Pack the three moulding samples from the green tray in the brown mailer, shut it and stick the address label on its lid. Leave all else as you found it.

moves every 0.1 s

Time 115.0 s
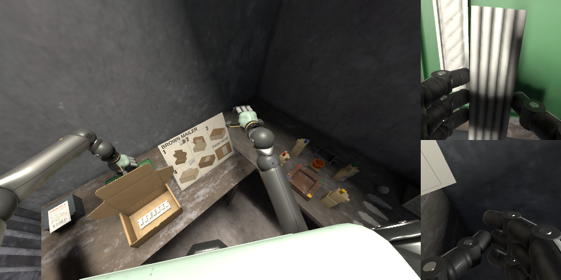C549 R534604380484525596496403524000t500492645i523502646m500506647r477502646e572638254 L390676344505599512423511437038t500529644i523472646m500472646r477472646e373584266

L517467517515493493500
L516466518516493493500
L514466519516493493500e488493483
L513466519516493494500
L513465520516492495500
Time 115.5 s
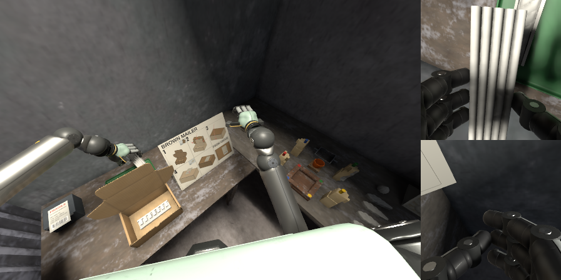C549 R534603380484525596496403524000t500492645i523502646m500506647r477502646e572638254 L398658355513590541435539435038t500529644i523472646m500472646r477472646e366580256

Rt500503499m500496498 L514464520516492495500
L515463520516492496500
L518461519516491496500
Rm500496499 L520460518516491497500
Rt500502499m500497499 L524459516517491497500
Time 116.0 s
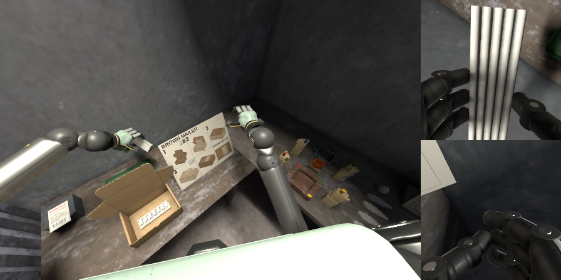C549 R534603381484525596496403524000t500492645i523502646m500506647r477502646e572638254 L406637367510573568449562440038t500529644i523472646m500472646r477472646e364580251

L527458513516491497500
L530459508515491497500
L534460505514490496500e506506509
L538463499513488495500e509509514
L542467493512488494500
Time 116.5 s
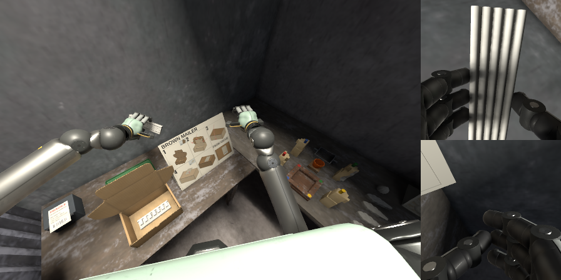C549 R534604381484525596496403524000t500492645i523502646m500506647r477502646e572638254 L423615372499551586466581452038t500529644i523472646m500472646r477472646e367584254

L544476486509488492500
L546484481506487490500
Rt500503499m500496498 L547494476503487489500
L545504473500489489500
L544511470497491488500
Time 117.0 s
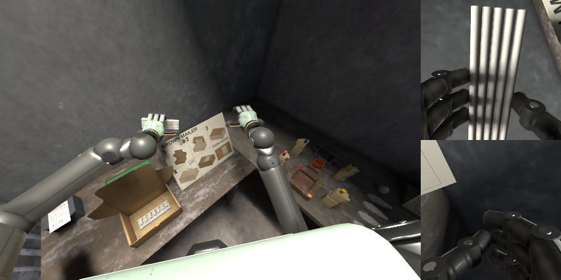C549 R534603380484525596496403524000t500492645i523502646m500506647r477502646e572638254 L447609362488545589493589454038t500529644i523472646m500472646r477472646e380599264

Rt500502499m500497499 L540516468495491488500
L536519467492492489500
L533521467491493490500
L528524465489493489500
L522523465488494490500
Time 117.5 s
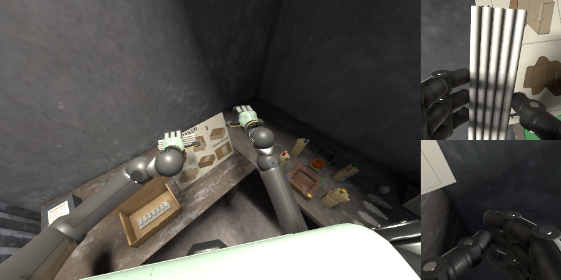C549 R534603381484525596496403524000t500492645i523502646m500506647r477502646e571638254 L465620344486561578519579442038t500529644i523472646m500472646r477472646e401620260

L516525465486494490500
L509525467485495490500
L502526468485496491500
L495526469485496492500
Rt500503499m500496498 L488526470485495492500
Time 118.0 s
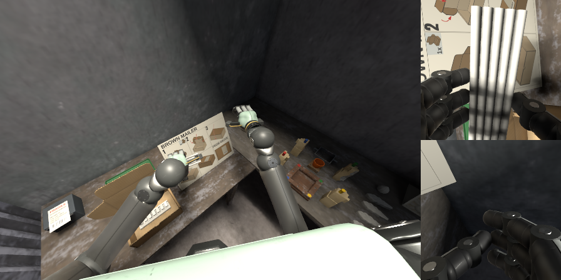C549 R534603381484525596496403524000t500492645i523502646m500506647r477502646e571638255 L469635325493582557538555425038t500529644i523472646m500472646r477472646e417635240

L483527470486495492500
L478528469486495493500
Rt500502499m500496499 L472529469487495493500
L468528470488495494500
L466526471490494496500
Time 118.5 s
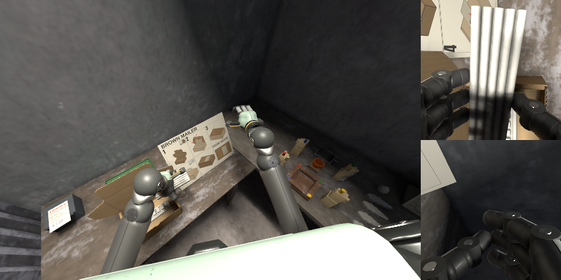C549 R534603381484525596496403524000t500492645i523502646m500506647r477502646e571638255 L456651309502594533551527419038t500529644i523472646m500472646r477472646e432639214

L464524472492494498500
L462522473494494498500
L462522474494494499500
L465520476494495499500
L474514482496496500500
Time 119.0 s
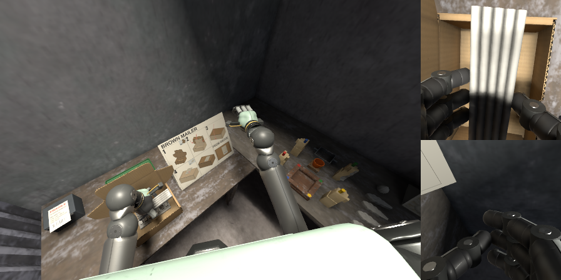C549 R534603381484525596496403524000t500492645i523502646m500506647r477502646e571638255 L436664294504598520561514422038t500529644i523472646m500472646r477472646e444637198

L484508489498497500500
L492503495
hold
L500499500500500501500
hold
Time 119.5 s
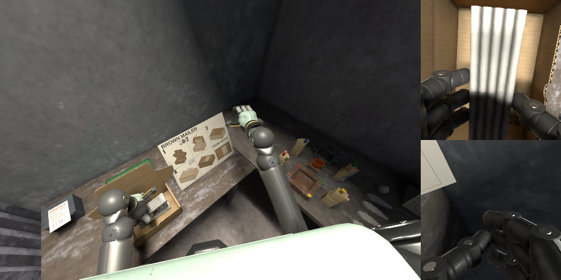C549 R534603381484525596496403524000t500492645i523502646m500506647r477502646e571638255 L431667291503598518563512423038t500529644i523472646m500472646r477472646e446636196

Rm500497498
hold
hold
Rm500497499 L500499499
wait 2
L499507500498500500500
L499516501496500501500
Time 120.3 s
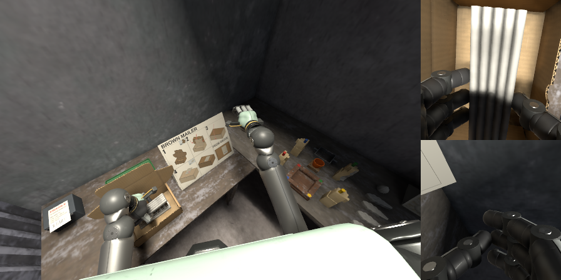C549 R534603381484525596496403524000t500492645i523502646m500507647r477502646e571638255 L431670291503599516563511423038t500529644i523472646m500472646r477472646e445636197

L498528502493500502500
L498536503491501502500
Rm500496499 L498535502491501501500
L499529502493500501500
L500521500496500501500
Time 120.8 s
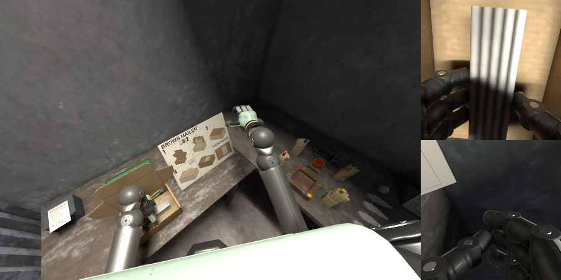C549 R534603381484525596496403524000t500492645i523502646m500506648r477502646e571638255 L430687293500600501562501421038t500529644i523472646m500472646r477472646e440638203

L500514499t500485496i500508498m500509498r500508498
L500507498499500500500t500495499i500503499m500503499r500503499
Lt500501500i500499500m500499500r500499500
L500500499
Lt500501500i500499500m500499500r500499500
Lt500501500i500499500m500499500r500499500
Lt500503500i500497500m500497500r500497500
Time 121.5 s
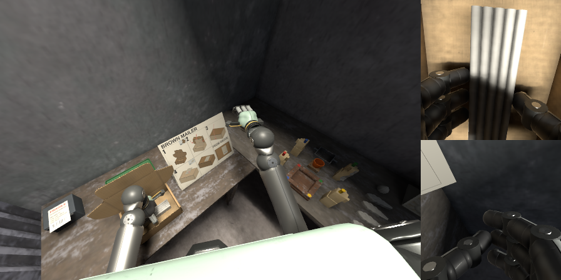C549 R534603381484525596496403524000t500492645i523502646m500506648r477502646e571638255 L430690293500600500562500421043t500531645i523470647m500470646r477470646e439638204

Lt500506500i500494500m500494500r500494500
Lt500506500i500495500m500495500r500495500
Lt500504500
hold
hold
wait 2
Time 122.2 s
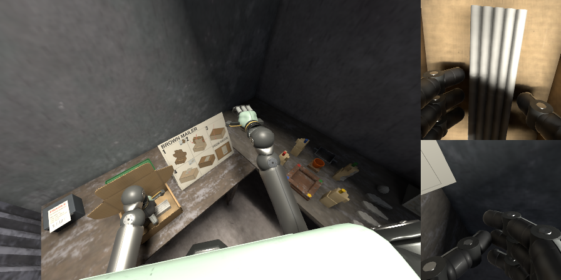C549 R534603381484525596496403524000t500492645i523502646m500506648r477502646e571638255 L430690293500600500562500421053t500536644i523465646m500465646r477465646e439638204

L500492499502500500500
L501484498503500500500
L502472496505500499500
L503463497507500499500
L509463502508502500500
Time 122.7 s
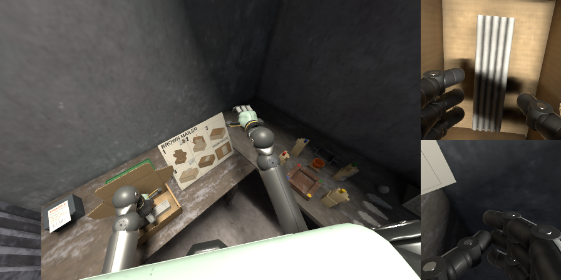C549 R534603381484525596496403524000t500492645i523502646m500506648r477502646e571638255 L431676292501600509562507421053t500536644i523465646m500465646r477465646e440637200

L516468508507504502500
L526476518506507504500
L535481525506511506500
L539481526507512507500
L538479524508513507500
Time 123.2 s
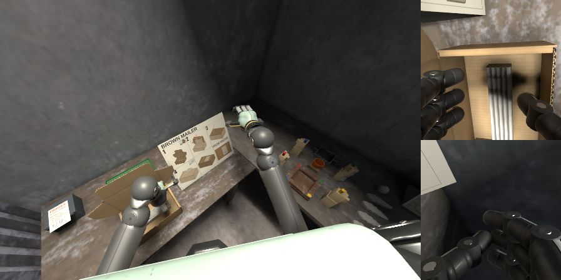C549 R534603381484525596496403524000t500492645i523502646m500506648r477502646e571638255 L448664304493597522545523414053t500536644i523465646m500465646r477465646e426638209

L536478522509513508500
L533477520510512509500
L528477520511511509500
L525478520512511508500
L523480521513510508500
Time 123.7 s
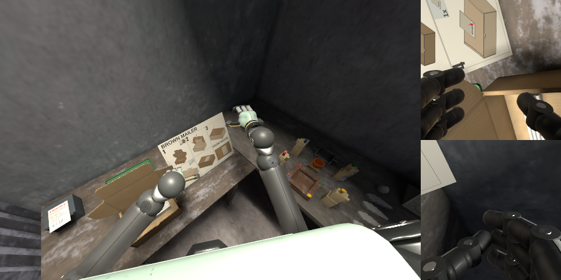C549 R534603381484525596496403524000t500492645i523502646m500506648r477502646e571638255 L464652316484588544520547414053t500536644i523465646m500465646r477465646e412634233

L519481520513509508500
L514481521514509508500
L510482522514509507500
L505482524513509507500
L501480524513509506500
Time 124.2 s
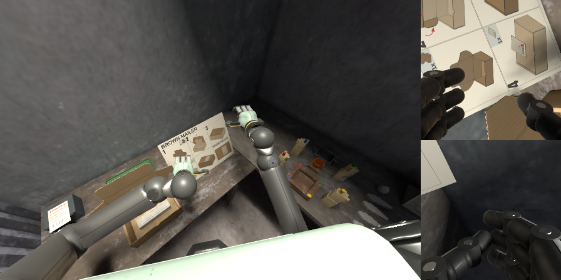C549 R534603381484525596496403524000t500492645i523502646m500506648r477502646e571638254 L470641329481570569498570428053t500536644i523465646m500465646r477465646e401622256

L495478525513510506500
L489475527512511506500
L483470527511512506500
L478466526509513507500
L476464522507514507500
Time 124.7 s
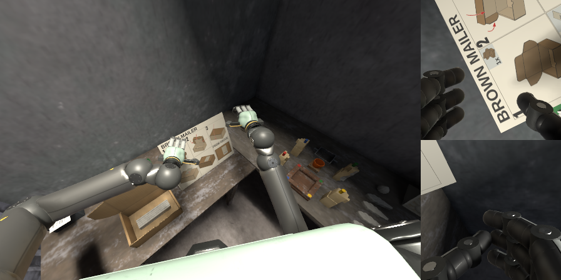C549 R534603381484525596496403524000t500492645i523502646m500506648r477502646e571638254 L462625345491552585474581447053t500536644i523465646m500465646r477465646e386601269

L474463520505515507500e467459494
L473467517502515509500e471466490
L470471516500515510500
L468481515497513511500
L465490515494511511500
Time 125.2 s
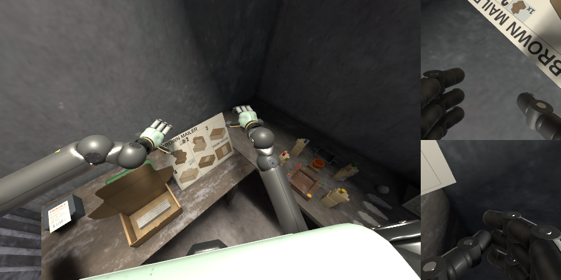C549 R534604381484525596496403524000t500492645i523502646m500506648r477502646e572638254 L446612355505552585447574458053t500536644i523465646m500465646r477465646e371582263

L462502514490508510500
L460512512487506509500
L460520510486504508500
L460526507484502508500
L465531502483501506500
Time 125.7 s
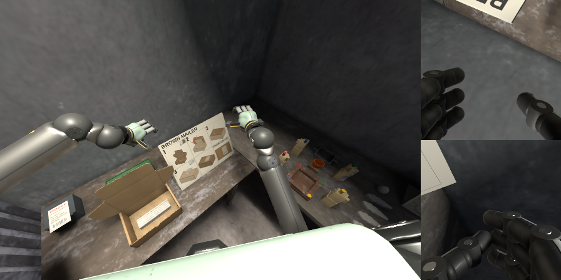C549 R534604381484525596496403524000t500492645i523502646m500506648r477502646e572638254 L424622360502573569432551448053t500536644i523465646m500465646r477465646e367575260

L469534499483500504500
L472538495482499504500e506499512
L476539492482499504500e508499515
L481540489483500503500
L486543487483501503500
